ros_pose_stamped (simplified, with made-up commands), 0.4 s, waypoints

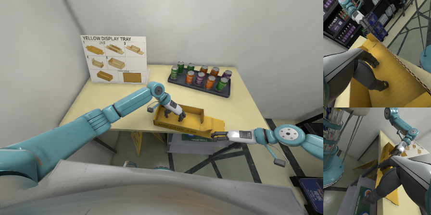R 305 -286 880, 3 11 -99, 24 96 11, 96, tips 15 -12 123, 21 105 124, 4 106 125. L 427 -31 867, 1 -1 -100, 17 99 -1, 59, tips 16 -8 124, 21 -82 125, 4 -82 125. Base. Camera 116 8 1419, 56 6 -82, 10 -99 0
right_pose: {position: {x: 0.3050, y: -0.2863, z: 0.8797}, orientation: {x: 0.123, y: 0.991, z: 0.055, w: 0.008}}
right_gripper: {position: 0.0960}
right_thumb: {thumb_x: 0.0154, thumb_y: -0.0117, thumb_z: 0.1226}
right_index: {index_x: 0.0208, index_y: 0.1053, index_z: 0.1240}
right_middle: {middle_x: 0.0040, middle_y: 0.1062, middle_z: 0.1254}
left_pose: {position: {x: 0.4268, y: -0.0306, z: 0.8668}, orientation: {x: 0.084, y: 0.996, z: -0.005, w: 0.003}}
left_gripper: {position: 0.0591}
left_thumb: {thumb_x: 0.0162, thumb_y: -0.0079, thumb_z: 0.1238}
left_index: {index_x: 0.0207, index_y: -0.0820, index_z: 0.1249}
left_middle: {middle_x: 0.0038, middle_y: -0.0820, middle_z: 0.1249}
base: {forward: 0.0000, left: 0.0000, turn_left: 0.000}

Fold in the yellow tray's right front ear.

right_pose: {position: {x: 0.3428, y: -0.2658, z: 0.8867}, orientation: {x: 0.117, y: 0.993, z: 0.000, w: -0.001}}
right_thumb: {thumb_x: 0.0152, thumb_y: -0.0120, thumb_z: 0.1226}
right_index: {index_x: 0.0208, index_y: 0.1045, index_z: 0.1245}
right_middle: {middle_x: 0.0040, middle_y: 0.1063, middle_z: 0.1253}
left_pose: {position: {x: 0.4253, y: -0.0283, z: 0.8561}, orientation: {x: 0.085, y: 0.996, z: -0.008, w: -0.001}}
left_gripper: {position: 0.0560}
left_thumb: {thumb_x: 0.0152, thumb_y: -0.0113, thumb_z: 0.1240}
left_index: {index_x: 0.0210, index_y: -0.0821, index_z: 0.1251}
left_middle: {middle_x: 0.0039, middle_y: -0.0829, middle_z: 0.1256}
base: {forward: 0.0000, left: -0.0001, turn_left: 0.000}
